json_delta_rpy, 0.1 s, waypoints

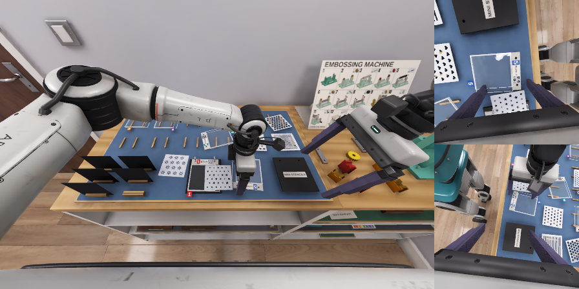R 342 -266 1018, 0 34 -94, 100 1 1, 120. L 398 -76 878, -1 0 -100, -100 2 1, 112. Base. Head 0 50. Camera 147 0 1357, 64 0 -77, 0 -100 0

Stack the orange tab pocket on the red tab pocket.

{"right": {"position": {"x": -0.1, "y": 0.1, "z": -1.0}, "rotation": {"roll": -0.8, "pitch": 0.2, "yaw": -0.1}}, "left": {"position": {"x": 0.0, "y": 0.0, "z": -4.0}, "rotation": {"roll": -0.4, "pitch": -0.2, "yaw": 0.3}, "grip": 0.60}, "head": {"pan": 0.1, "tilt": -0.1}}
